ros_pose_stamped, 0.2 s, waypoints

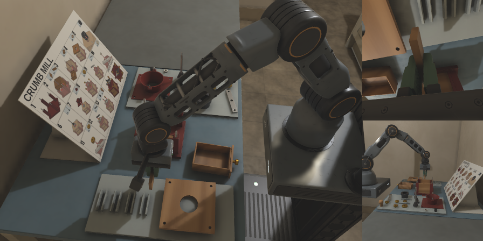R 510 222 104, 4 0 -100, 100 2 4, 7. Base. Camera 398 614 782, 7 -64 -77, -99 -12 2
pose: {position: {x: 0.5100, y: 0.2217, z: 0.1038}, orientation: {x: 0.700, y: 0.714, z: 0.014, w: 0.011}}
gripper: {position: 0.0073}
base: {forward: 0.0000, left: 0.0000, turn_left: 0.000}

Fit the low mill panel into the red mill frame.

pose: {position: {x: 0.4949, y: 0.1796, z: 0.1238}, orientation: {x: 0.699, y: 0.716, z: 0.004, w: 0.002}}
gripper: {position: 0.0004}
base: {forward: 0.0000, left: 0.0000, turn_left: 0.001}
